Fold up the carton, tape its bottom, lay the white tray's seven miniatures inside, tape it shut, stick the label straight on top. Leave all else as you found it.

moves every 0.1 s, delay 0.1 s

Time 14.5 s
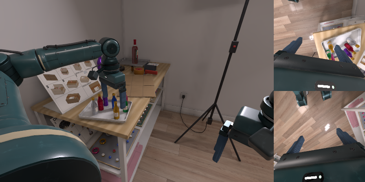C528 R552566287500600501430499571110e604527234 L476573369500600501431500572110e413529329 E545527

hold
R500497500 L500498500
R500491500e500491500 L500491500e500491500
R500483500e500483500 L500483500e500483500
R500477500e500478500 L500477500e500478500
R500475500e499477500 L500475500e500476500
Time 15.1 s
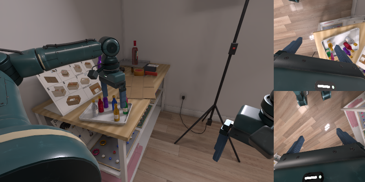C528 R552565287500600500430499571110e604528234 L476573369501600501431500572110e413529329 E545527

R500477500e500478500 L500476500e500477500
R500478500e500478500 L500477500e500477500
R500478500e500478500 L500478500e500478500
R500478500e500478500 L500479500e500478500
R500483500e501481500 L500484500e499482500
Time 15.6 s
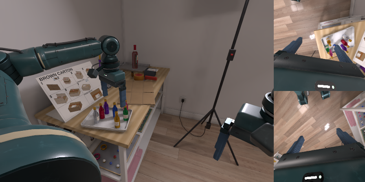C528 R552564287500600500430499571110e603527234 L476572369500600501431500572110e413528329 E545527

R500492500e501488500 L500491500e499489501
hold
hold
R500499500
hold
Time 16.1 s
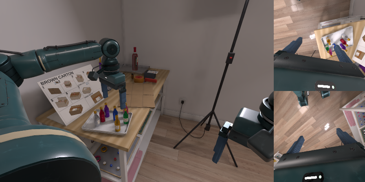C528 R552567287500600500430499571110e604528234 L476574369500600501431500572110e413529329 E545527

hold
B501499501
B504498505
B509496509
B513493514
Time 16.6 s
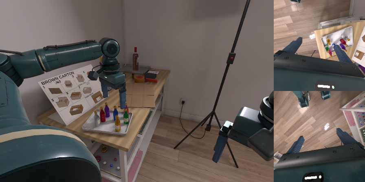C527 R552566287500600501430499571110e603528233 L476574369501600501431500572110e413529329 E545527

B517491519
B522489524
B526487528
B530485532
B533483536
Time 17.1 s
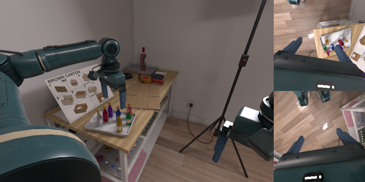C528 R552566287500600501430500571110e602527232 L476574369501600501431500572110e413529329 E545527

B536481540
B540480544
B545478548
B547477551
B551476555
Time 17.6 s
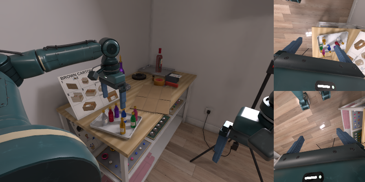C528 R552566287500600500430499571110e601527231 L476574369501600501431500572110e412529330 E545527

B554475558
B556473560
B557472562
B559472564
B562471567
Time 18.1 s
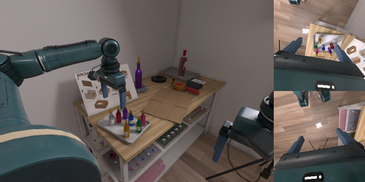C527 R552566287500600501430499571110e600528230 L476574369501600501431500572110e412529330 E545527

B563471567
B565470569
B565470570
B566469571
B568469572
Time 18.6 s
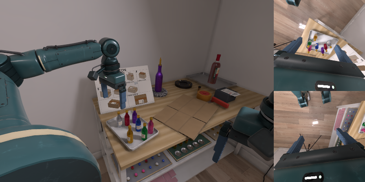C528 R552566287500600500430499571110e600527230 L476574369501600501431500572110e412529330 E545527

B567469572
B567469572
B566469571
B566469571
B564471568
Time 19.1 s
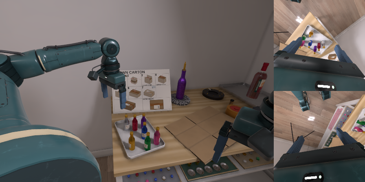C528 R552566287500600500430499571110e600527230 L476574369501600501431500572110e412529330 E545527

B563471567
B561471566
B559472564
B557473561
B555474560
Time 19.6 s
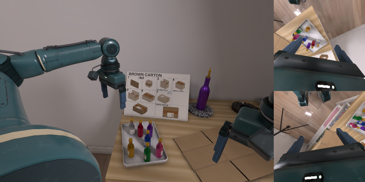C527 R552566287500600501430499571110e600527230 L476574369501600501431500572110e412529330 E545527

B552475556
B549476553
B546478549
B543479547
B539480543
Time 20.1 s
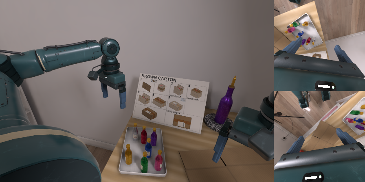C528 R552566287500600500430499571110e601527231 L476574369501600501431500572110e412529330 E545527

B535482538
B532484534
B528486530
B524488526
B519490522
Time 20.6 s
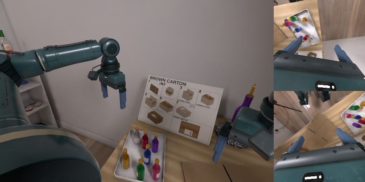C528 R552566287500600500430499571110e602527232 L476574369501600501431500572110e412529329 E545527

B515492517
B511494512
B507496508
hold
hold
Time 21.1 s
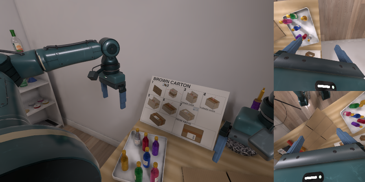C528 R552566287500600500430499571110e603527233 L476574369500600501431500572110e413529329 E545527

hold
hold
hold
E493502
E471508
E440517
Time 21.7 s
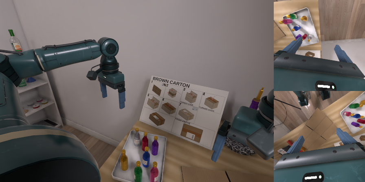C528 R552566287500600501429499571110e604527234 L476574368500600501430500571110e412529328 E545527

E406527
E379534
E363539
E361539
E372536
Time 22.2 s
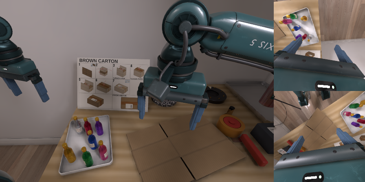C537 R510563308499600500402499521110e583524291 L402570334500600501402500522110e371525265 E512536

E394530
E428520
hold
hold
hold
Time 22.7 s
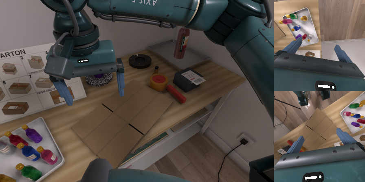C544 R474560306499600500403499476110e546521323 L366567281500600501403500477110e368522207 E486544

hold
hold
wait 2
R519514507490498510484 L526511510507515502494
R537528514481496519467 L551521520515529504500
R542530516479500523500 L558521523517529504500
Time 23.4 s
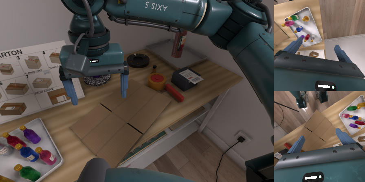C544 R479564308490599490405487473101e552525325 L373571282499600508400499490104e368525204 E485544

R534524513481505523500 L550517520517523502500
R531523513481509524482 L549518519518520499500
R536526517482514526500 L556521520519520497500
R541529521484519526500 L561522525519519496500
R543531524488521524500 L559524531517516494500e508538517
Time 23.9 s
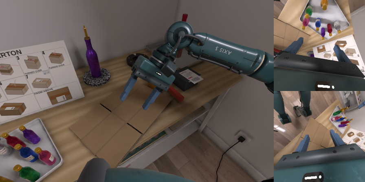C545 R498578317442573465422438500069e595553313 L402582293508591541405494532104e367557207 E485544

R542532525493521519500 L556524533514514492500
R542536526497520514500 L560526530512514492500
R539540525499517510500 L564528523510514493500
R532548524500513507500 L567531516510515494500
R519554521499509505500e498514497 L564535509509513495500
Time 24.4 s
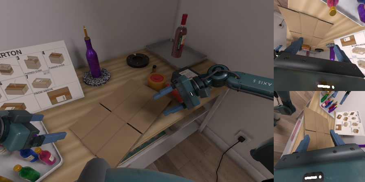C545 R521598331414548486450419531069e619556286 L436595308533576556417495555104e376581220 E485544

R503559516497505502500e486526510 L557543503506510496500
R494550510496501500500e482528513 L543551500501505497500
R495527503 L523562499494500499500
R498508501 L508559497491498500500
R499500500 L501533497494499501500
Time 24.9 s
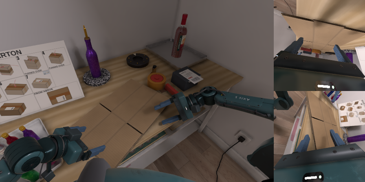C545 R522621337411544489455419538069e614567289 L458619310543571555423497564104e392599221 E485544

hold
L499501500
hold
hold
R496504506499500498500 L499509500
R493509512498499497500 L499517500
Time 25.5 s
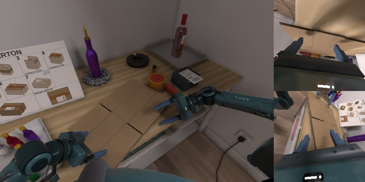C545 R522621338411545489454419537069e614567289 L459627310542574552423500563104e393600221 E485544

R493511510 L500519500
R497509504 L501516499
R499507501 L500518498
hold
hold
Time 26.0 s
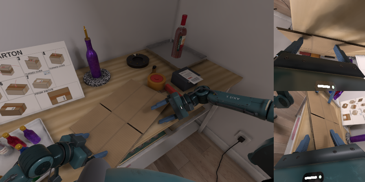C544 R520625341413547487452421538069e610571293 L458631311544572554423499563104e394601219 E485544

R497501504 L498516500
R494500507 L497515501
R490500510
R490500509
R493497506502500503500
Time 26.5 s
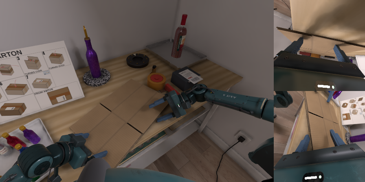C544 R517625343413547487452421538069e608571295 L458631311544572554423500563104e393601219 E485544

R496494503505500506500
R495495504506501508500 L497515501
R494496505506501508500
R492497506506500508500
R492497506505500507500
